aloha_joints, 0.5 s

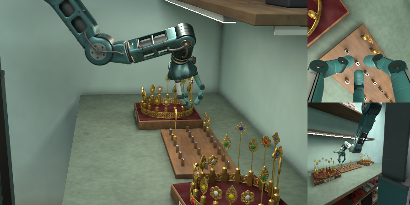R joints 9 29 79 38 -111 64, 568 -10 126, 29 -1 -96, 39 -91 12, 21, tips 0 -19 153, 16 9 152, -16 9 152. Torso joints 799. Base. Camera 305 -1393 534, 10 95 -28, 100 -10 1
[0.161, 0.499, 1.379, 0.658, -1.940, 1.120, 0.14, 0.000, -0.019, 0.153, 0.016, 0.009, 0.152, -0.016, 0.009, 0.152, 0.799, 0.000, 0.000, 0.000]

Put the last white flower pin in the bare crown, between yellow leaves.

[0.207, 0.792, 0.780, 0.561, -1.814, 0.831, 0.14, 0.000, -0.019, 0.153, 0.017, 0.009, 0.152, -0.016, 0.009, 0.152, 0.799, 0.000, 0.000, 0.000]
